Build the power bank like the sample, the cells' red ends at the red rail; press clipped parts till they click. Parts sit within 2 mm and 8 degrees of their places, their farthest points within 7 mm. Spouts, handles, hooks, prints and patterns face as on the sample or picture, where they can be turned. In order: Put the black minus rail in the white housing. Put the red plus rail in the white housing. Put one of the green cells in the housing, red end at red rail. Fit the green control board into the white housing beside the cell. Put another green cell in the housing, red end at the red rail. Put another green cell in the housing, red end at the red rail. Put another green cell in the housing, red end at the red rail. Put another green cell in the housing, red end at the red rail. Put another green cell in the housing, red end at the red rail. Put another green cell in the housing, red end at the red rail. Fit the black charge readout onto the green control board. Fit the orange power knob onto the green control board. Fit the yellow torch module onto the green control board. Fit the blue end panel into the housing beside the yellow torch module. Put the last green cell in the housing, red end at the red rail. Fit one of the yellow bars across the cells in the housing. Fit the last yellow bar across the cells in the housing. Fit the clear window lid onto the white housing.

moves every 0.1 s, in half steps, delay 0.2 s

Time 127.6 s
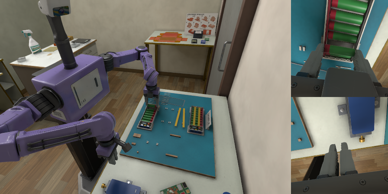C536 R462650345500600500471500404010e386581312 L507666455500600500404500529061e491608537

L497524500
L497522500498502501500
L498514501
hold
hold
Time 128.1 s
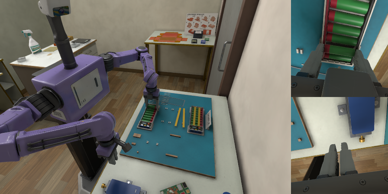C536 R462650345500600500471500404010e386581312 L506670455500600500405500530061e491609537

L500500500
hold
L500500500500500500512
hold
hold
hold
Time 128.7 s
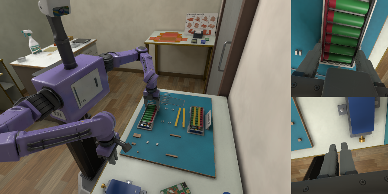C536 R462650345500600500471500404010e386581312 L506671455500600500405500530073e491609537

L500496500
L504478499e502498496
L513462494e505498493
L537458479
L564468465
L587484454501502502500
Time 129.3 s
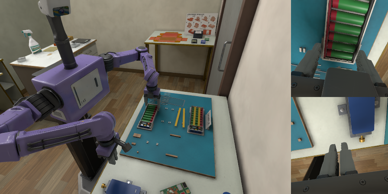C536 R462650345500600500471500404010e386581312 L508666454500600499405500530073e491609537

L597496450
L601504449502504499500e536510431
L598504449e532514429
L592506451e528516427
L588504455499502498500
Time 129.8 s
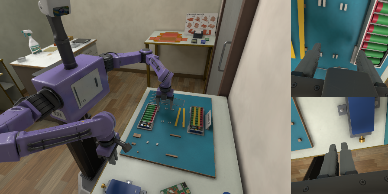C536 R462650345500600500471500404010e386581312 L530664442499600501405499532073e501609521

L574504461
L558504470499502498500
L534502482
hold
hold
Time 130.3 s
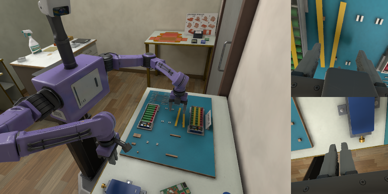C536 R462650345500600500471500404010e386581312 L545665434499600500406499533073e505610509

hold
hold
L501524502502500499460
L500548500502500499460
L500558500500500500460e497528497
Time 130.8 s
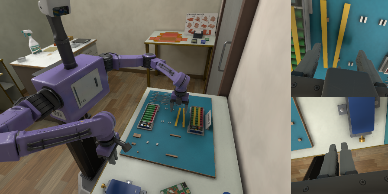C536 R462650345500600500471500404010e386581312 L546665434500600500406500533073e505610507

L500548500499500498486e497530497
L500528500e499518498
hold
hold
hold
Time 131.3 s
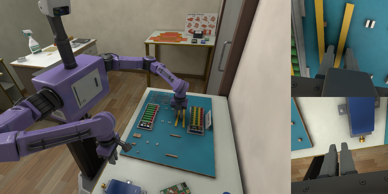C536 R462650345500600500471500404010e386581312 L546675434500600500406500533023e505615507

hold
L500500500500500500476
hold
hold
hold
L500496500
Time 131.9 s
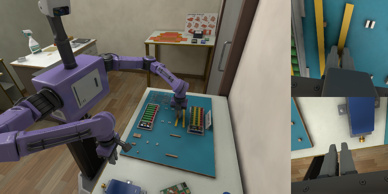C536 R462650345500600500471500404010e386581312 L546675434501600500406500533010e505615507

L500478500
L494458502
L468444506
L436446514e494476539
L409462519500498503500e487486553
L391482523500496503500
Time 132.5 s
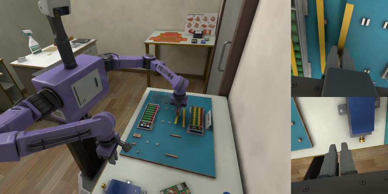C536 R462650345500600500471500404010e386581312 L543668434501600500406501533010e504611511

L386494522
L383500522
L383502522501498502500e482498544
L386506522501496502500
L400512521
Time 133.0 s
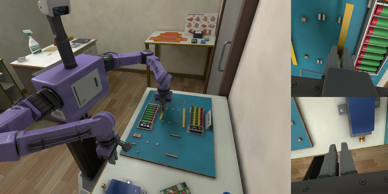C536 R462650345500600500471500404010e387581312 L521664439501600500405501532010e501608521

L418518517500498503500
L448526510
L474528503
L493522501
hold
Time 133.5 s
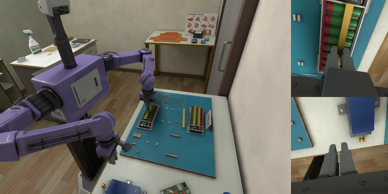C536 R462650345500600500471500404010e387581312 L500667443500600500405500530010e498609527

hold
hold
L500504500
L500508500
L500512500
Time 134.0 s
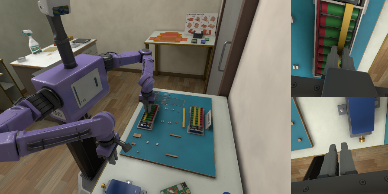C536 R462650345500600500471500404010e387581312 L499670443500600500405500530010e498610527

L500512500
L500514500e499514498
L500516500
L500520500
L500526500
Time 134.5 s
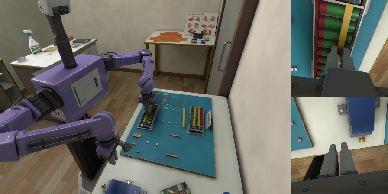C536 R462650345500600500471500404010e387581312 L499672443500600500405500530010e498611527

L500530500
L500536500
hold
L500534500
L500520500
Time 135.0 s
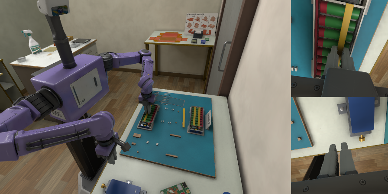C536 R461650346500600500471500404010e387581312 L499672443501600500405501530010e498611527

L500504500
L500502500
hold
hold
hold
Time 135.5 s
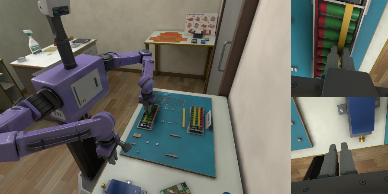C536 R462650345500600500471500404010e386581312 L499672443500600500405500530010e498611527

hold
L500502500500498500512
hold
hold
hold
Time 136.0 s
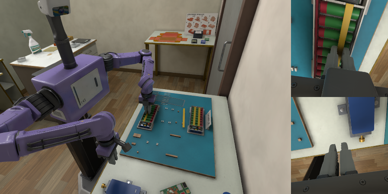C536 R462650345500600500471500404010e386581312 L499672443501600500404501529022e498611527

L500498500
L506476498
L517454496
L552450488500498500500e508484491
L588464481500496500500e514494473
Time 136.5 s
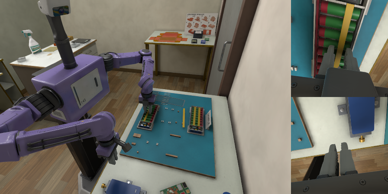C536 R462650345500600500471500404010e387581312 L500670443500600500404500529022e498609527

L616484476501496502500e517502465
L627496474500496500500e520502455
L630504475500494500500e520504449
L627506474499494498500e519510445
L624504474499494498500e520510434
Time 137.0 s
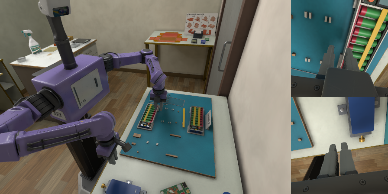C536 R462650345500600500471500404010e386582312 L522664438499600500404499526022e502609518

L619504477e517506433
L603504479500496497500e513506437
L581504485500496497500e509508445
L546502490e506504464
L520502496
